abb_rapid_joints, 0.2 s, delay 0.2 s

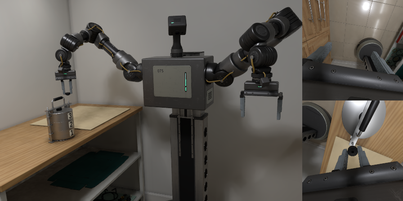R joints 13 131 -18 117 -68 34 -108, 291 -578 1094, 0 1 -100, 66 -75 0, 27. L joints -26 132 25 105 -70 33 130, 451 475 1083, 0 0 -100, 0 -100 0, 110. Torso joints 695. Base. Camera 1528 587 1368, -87 -45 -21, -45 89 -4
T_ROB_R: MoveAbsJ [12.7,130.6,-17.8,117.0,-68.1,34.1,-108.4], vmax, fine, tool0;
T_ROB_R: g_MoveTo 27.2;
T_ROB_L: MoveAbsJ [-26.5,132.2,24.9,105.3,-70.5,33.1,130.2], vmax, fine, tool0;
T_ROB_L: g_MoveTo 110.0;
Set_torso [694.9];
Set_base [0.0,0.0,0.0];

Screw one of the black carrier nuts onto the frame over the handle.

T_ROB_R: MoveAbsJ [12.4,128.7,-18.7,118.1,-67.4,31.5,-107.2], vmax, fine, tool0;
T_ROB_R: g_MoveTo 10.0;
Set_base [0.1,0.0,0.0];
